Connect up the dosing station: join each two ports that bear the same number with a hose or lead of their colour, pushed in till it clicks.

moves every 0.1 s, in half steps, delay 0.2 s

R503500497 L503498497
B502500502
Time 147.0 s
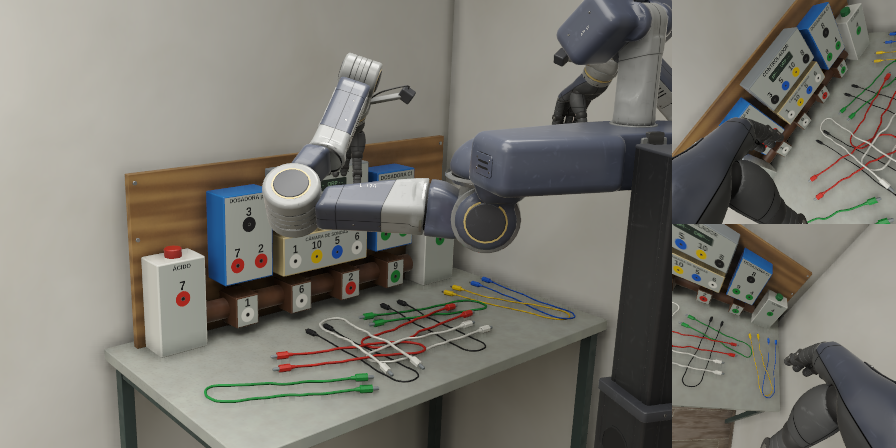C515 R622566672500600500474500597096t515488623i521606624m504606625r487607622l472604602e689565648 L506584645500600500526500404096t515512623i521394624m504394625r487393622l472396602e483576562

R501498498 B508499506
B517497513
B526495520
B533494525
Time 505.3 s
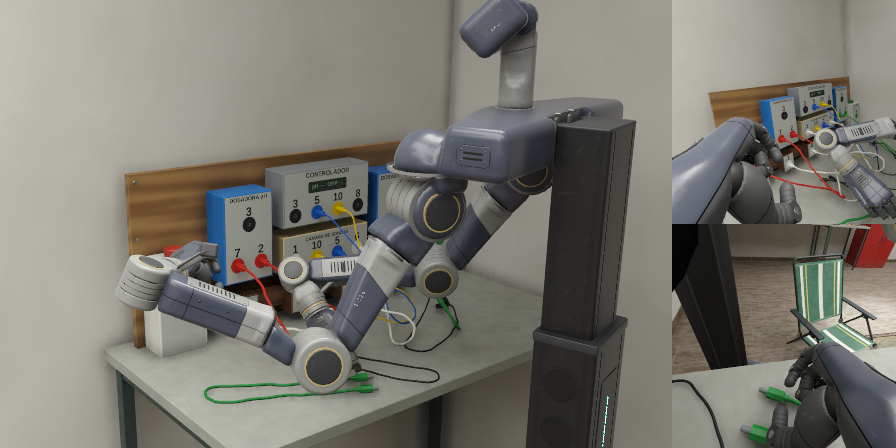C515 R513682637551585508516500401013t517527606i518566607m506543574r490540566l479539560e554638663 L450621592550566556520554418013t517473606i517433607m506457574r490460566l478461560e494637546

hold
hold
hold
hold
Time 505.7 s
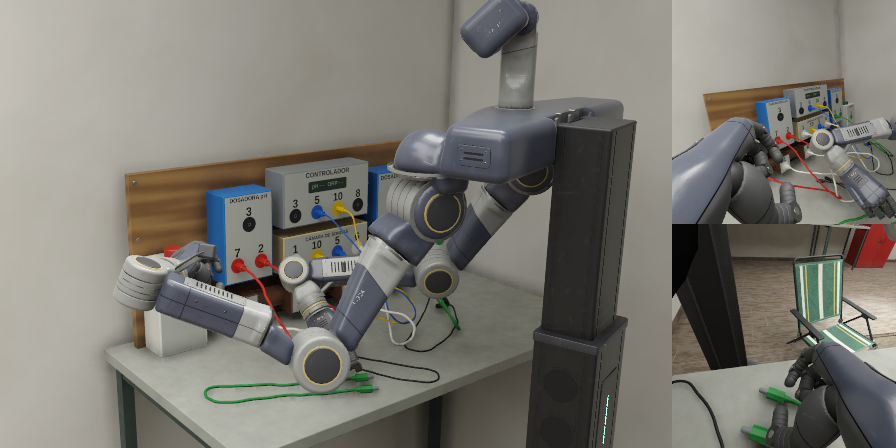C515 R513682637551585508516500401013t517527606i518566607m506543574r490540566l479539560e554638663 L450621592550566556520554418013t517473606i517433607m506457574r490460566l478461560e494637546

L503498503
hold
L504498501
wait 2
R507508495
R515518489
R523530483
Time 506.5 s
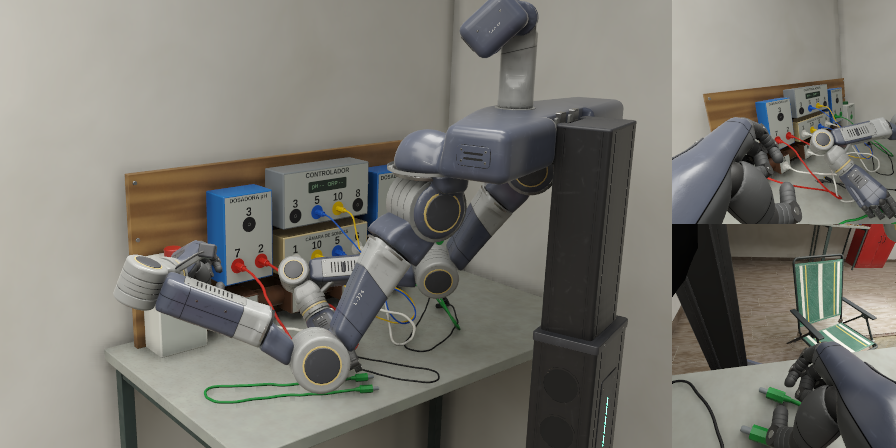C515 R513682636551586508516500401013t517527606i518566607m506543574r490540566l479539560e555638662 L450621592550566556520554418013t517473606i517433607m506457574r490460566l478461560e494637546

R524538481500498500500
R519542484
R513536490t500504500i500496500
R508526497t500505500
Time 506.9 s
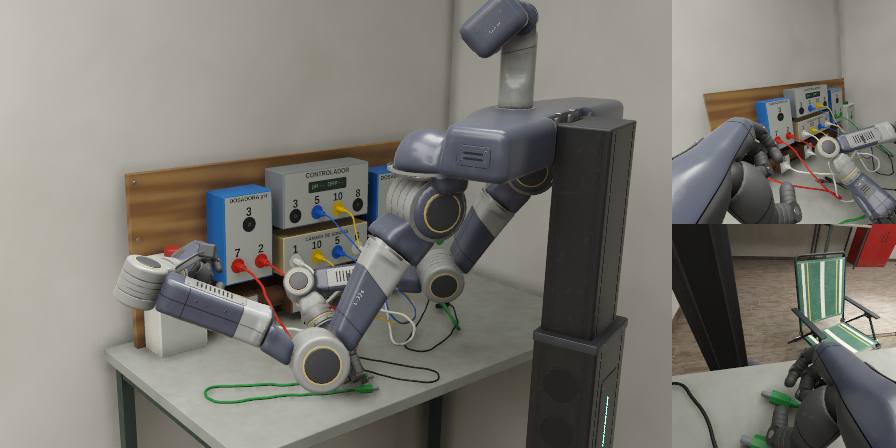C515 R517690633551585509517500401013t517527606i518566607m506543574r490540566l479539560e558641661 L450621592550566556520554418013t517473606i517433607m506457574r490460566l478461560e494637546

R503518500i500496500
Ri500495500
Rt500497500
R504502501i501495500
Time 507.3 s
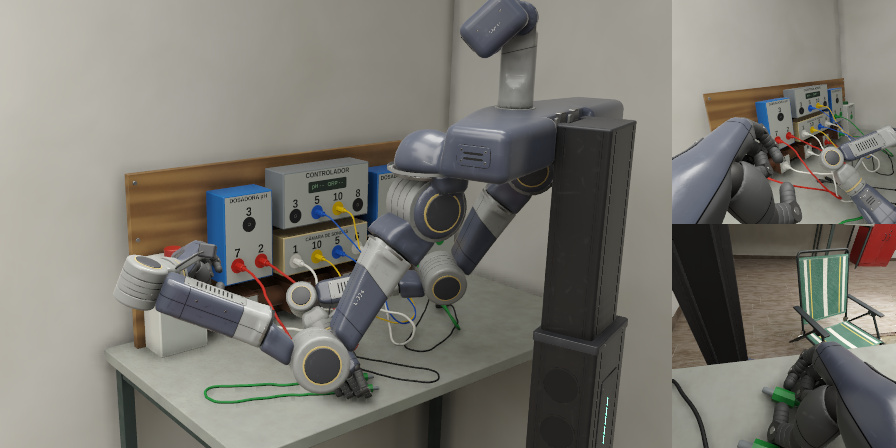C515 R517695632551585509517500401007t517531606i518563608m506544573r490540566l479539560e557641660 L450621592550566556520554418013t517473606i517433607m506457574r490460566l478461560e494637546

Ri501495500
Rt501511496i502490495m500501500r500500499l500500499
Rt503524488i504482487m500500497r500500497l500500497
Rt504532480i506476479
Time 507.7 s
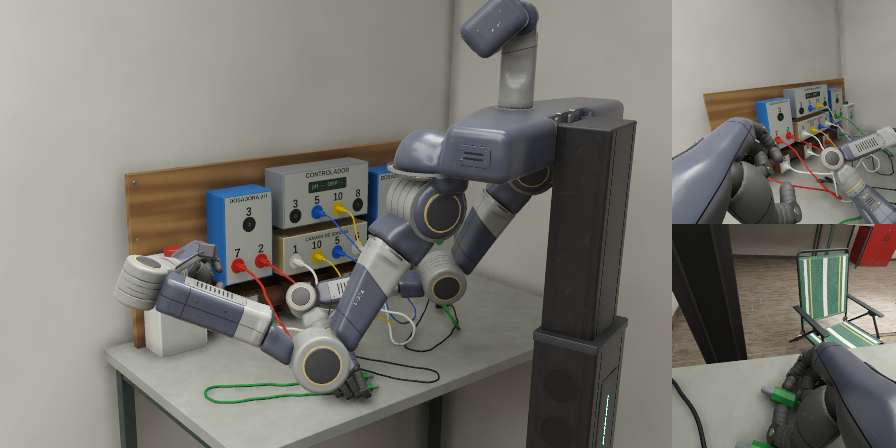C515 R517695632551586509517500401007t517529606i519557608m506543573r490540566l479539560e558641660 L450621592550566556520554418013t517473606i517433607m506457574r490460566l478461560e494637546

Rt504529481i506477481m500500497r500500497l501500497
Rt503524485i505479485m500500497r500500497l501501498
Rt503521488i504481488m500500497l501501498
R503494500t502517491i503484491m500500497r500500497l500500498
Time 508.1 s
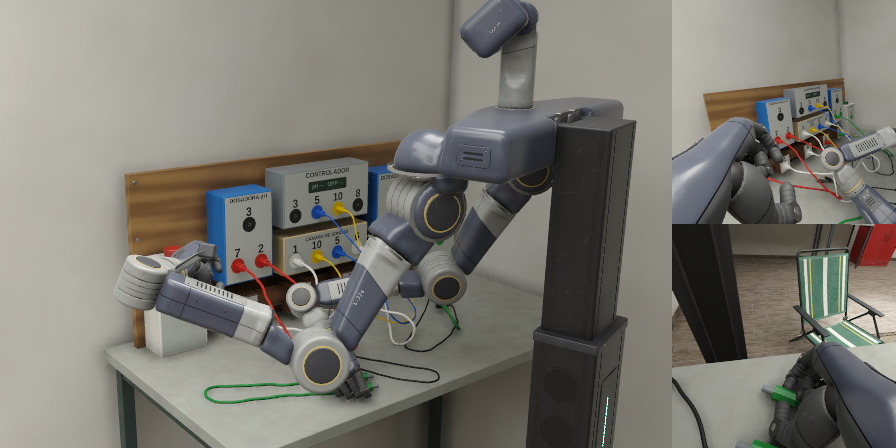C515 R517695632551585509517500401002t517534605i519557607m506544569r490540562l479539556e558641660 L450621592550566556520554418013t517473606i517433607m506457574r490460566l478461560e494637546

R503486500t502513493i503487492m500500497l500500498
R504468501m500500497r500501497l500500498
R503446503i503486491m500500497r500501497l500501498
R503434508502506501500
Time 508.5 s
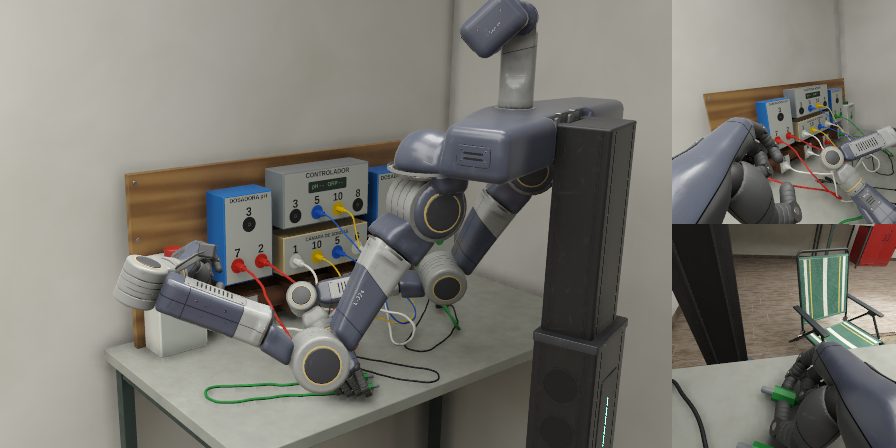C515 R518693632551585509517500401002t517534606i518558608m506544565r490540559l479540554e558641661 L450621592550566556520554418013t517473606i517433607m506457574r490460566l478461560e494637546

R507432516503516503500e517504536
R512442529507528504500t502515492i504484490m500501499r499501499l500501499e531508553
R516458546509542505500t502518490i504482488e549516542
R520472557510550503500t503521487i505480485r499502499e561522521
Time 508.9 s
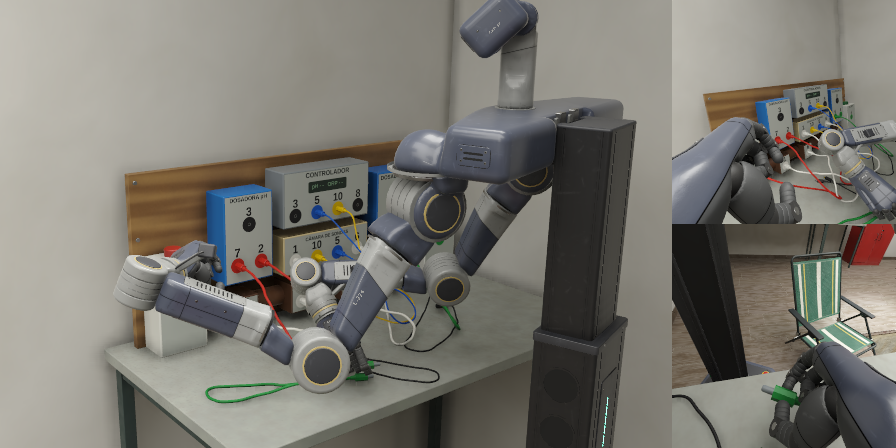C515 R518679634550586506509502400002t517534606i518558608m506544563r490541557l479541552e563643667 L450621592550566556520554418013t517473606i517433607m506457574r490460566l478461560e494637546

R522478561513556503500t503523485i505477483
R522480561516558503500t504526482i506475480
R520480562516556503500t505528480i507474478
R520482562516556500500
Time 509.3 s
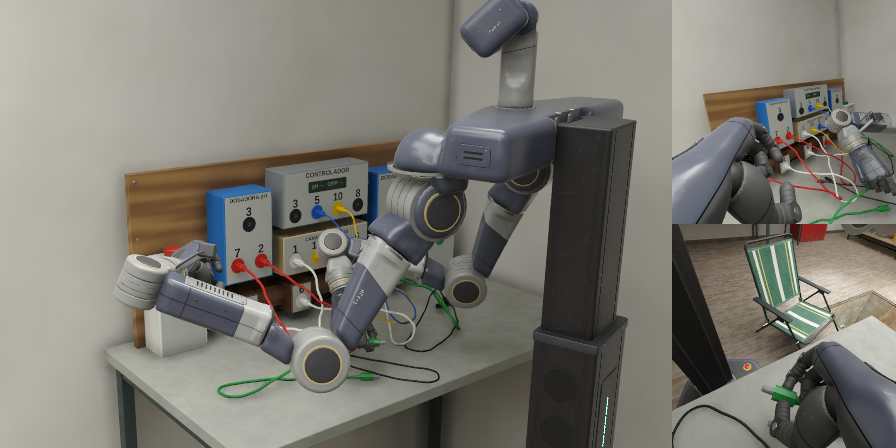C515 R522673646547588495469511405002t517534606i519558608m506545562r490543556l478542551e577648669 L450621592550566556520554418013t517473606i517433607m506457574r490460566l478461560e494637546

R520482562514556499500
R522482564514556496500
R522482564515556495500t504524484i506476481r500501499l500500499
R520480562514556493500t503520488i505479485m500501498r500501498l500501498
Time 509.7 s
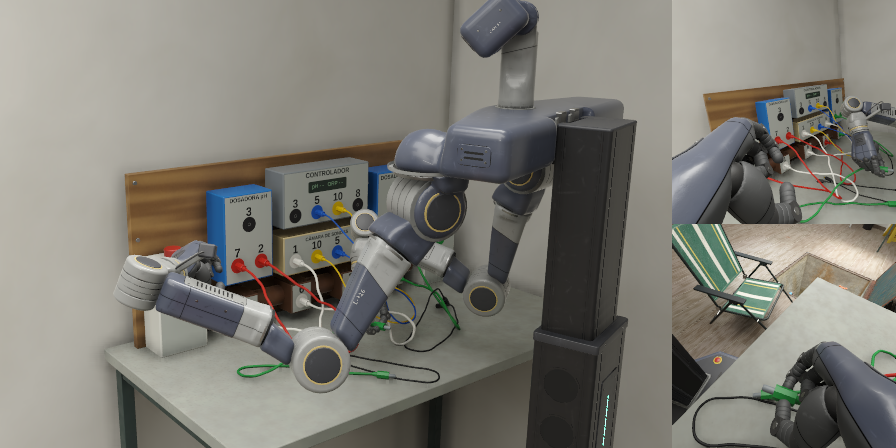C515 R526669659543589485433520429002t517535605i518558608m506545562r490543556l478542551e586651666 L450621592550566556520554418013t517473606i517433607m506457574r490460566l478461560e494637546

R520480562512556492500t503516491i504482489e517502504
R520482562513556490500t502512494i503486492e518500513
R522482564512556489500m500500501e515500516
R522482564509556489500i503485491r500500501l500499501e513498522
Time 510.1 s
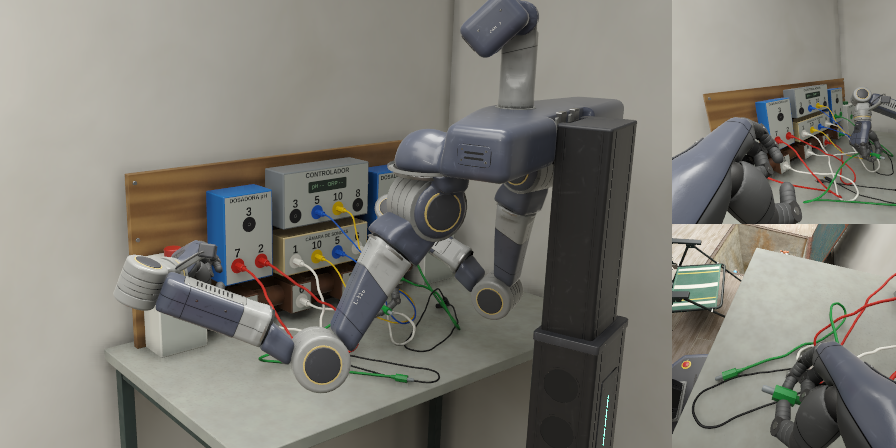C515 R530665673539589476411530466003t517534606i518558608m506546561r490544554l478543549e590652666 L450621592550566556520554418013t517473606i517433607m506457574r490460566l478461560e494637546

R520482562508556488500e514494530
R520482562506554487500e516490537
R522480564506554487500e518488544
R522482564503556487500e521486549
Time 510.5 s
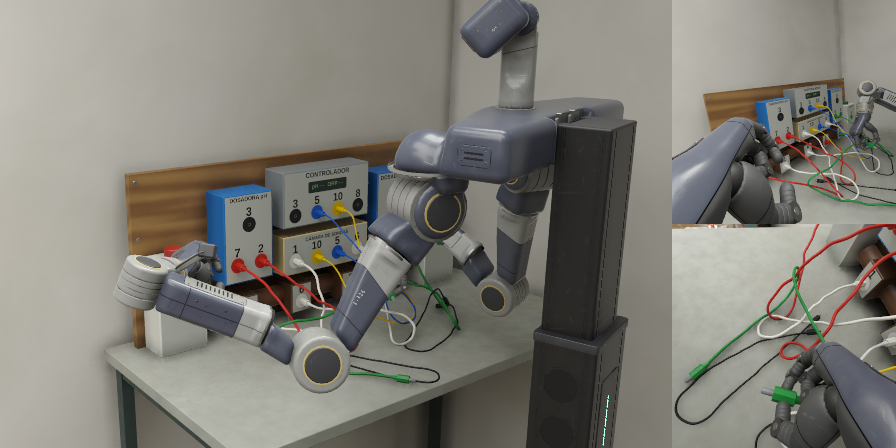C515 R534661686534587466408539507003t516534606i519558608m506546562r490543555l477542550e594651672 L450621592550566556520554418013t517473606i517433607m506457574r490460566l478461560e494637546

R524484565500556487500e522484548
R525486566498558490500e520484541
R528486569497560492500e518486531
R531488569494560495500e513488522
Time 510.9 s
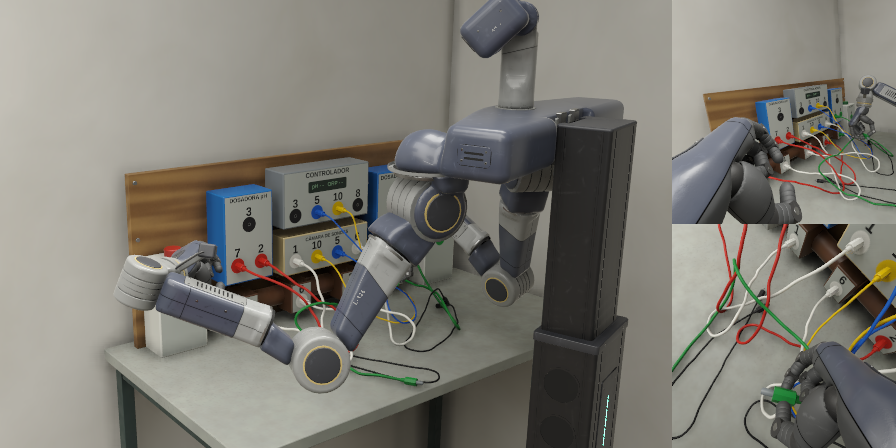C515 R538658700526585454424547544003t516534606i519558608m506546562r490544555l477542550e598648681 L450621592550566556520554418013t517473606i517433607m506457574r490460566l478461560e494637546

R531488569494562498500e510492516
R531490569493562499500
R531490569494562500500
R532488570494562500500
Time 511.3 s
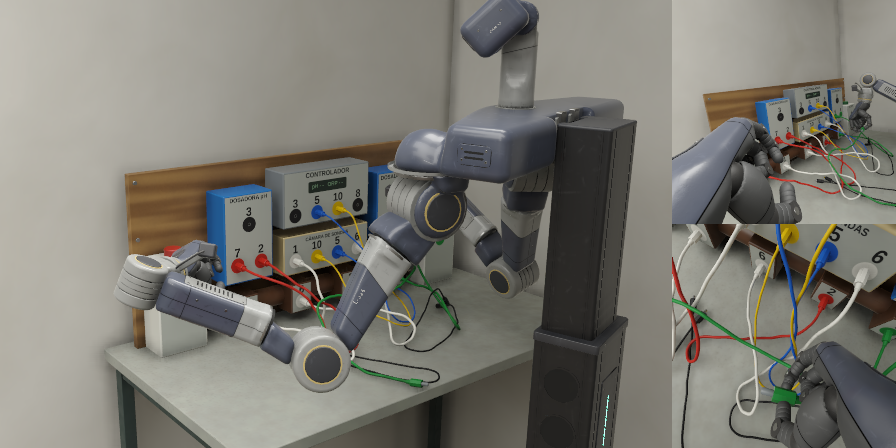C515 R543655715504582443453552571003t516534606i519558608m506546562r490544555l477542550e601646685 L450621592550566556520554418013t517473606i517433607m506457574r490460566l478461560e494637546

R532488567493562502500
R531490566493562502500
R531490566495562503500
R532490564495562503500
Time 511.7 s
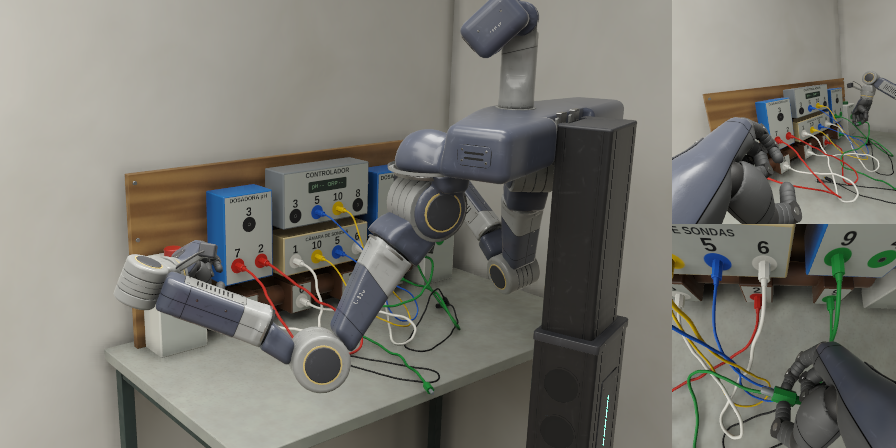C515 R549653730475578443489556582003t516534606i519558608m506546562r490544555l477542550e601645687 L450621592550566556520554418013t517473606i517433607m506457574r490460566l478461560e494637546

R532490564495562503500t504513493m500499501
R530488563496562505500t504516491i503483488e503490515
R529488562496562505500e503490515
R527490560498560506500e498490514
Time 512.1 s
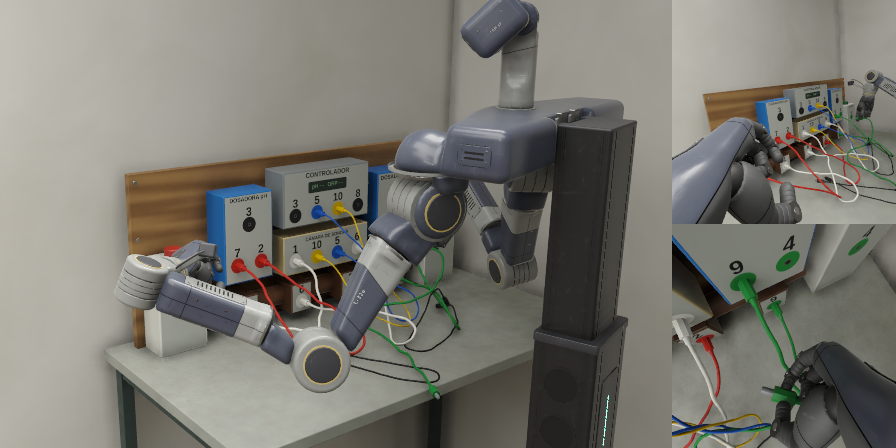C515 R554650745449575458526560576003t517534606i519558608m506545562r490544555l477542550e601643690 L450621592550566556520554418013t517473606i517433607m506457574r490460566l478461560e494637546

R523492562498558506500t503519489i505481486
R513496559498550506500t503522487i505479484
R496502557499536504500t502518490i504482487m500501499
R483508554500522503500t502514494i503485491
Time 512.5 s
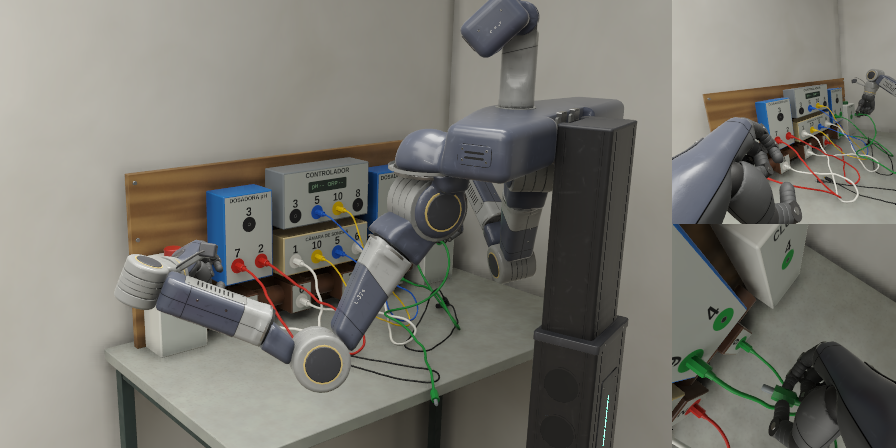C515 R559649760432571483553564556002t518534606i518558608m506545563r490544555l477542550e600640694 L450621592550566556520554418013t517473606i517433607m506457574r490460566l478461560e494637546

R474512549502510501500t502514493i503485490
R476512537t503517491i504482488
R482508524t502514493i503484490
R490502512l501500500
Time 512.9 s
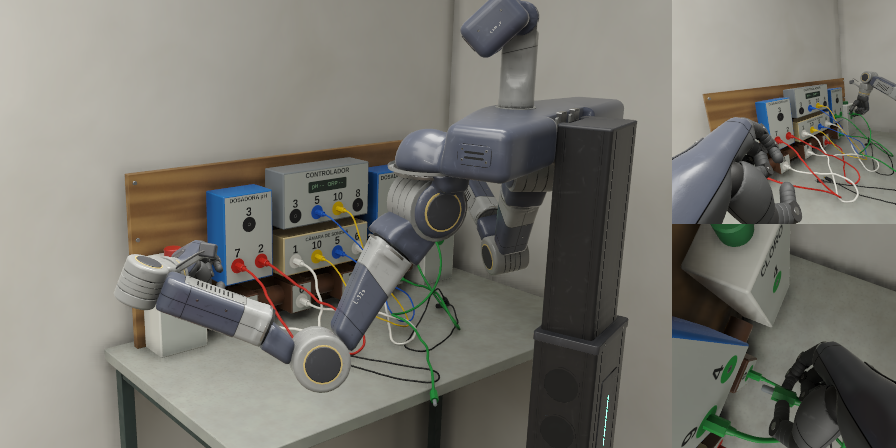C515 R554651771429570492559565548003t518534606i519558608m506546562r490544555l477542550e597637699 L450621593550566556520554418013t517473606i517433607m506457574r490460566l478461560e494637546

Rt501513494i503486491
hold
Rm500499501
hold
